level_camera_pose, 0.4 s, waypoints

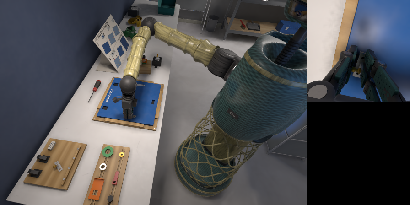R -111 824 586, -5 99 -9, 16 10 98, 18. Base. Camera 873, 4 77 64, 100 -5 0
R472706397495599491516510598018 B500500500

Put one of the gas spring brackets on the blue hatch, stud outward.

R473707396501600500516500599000
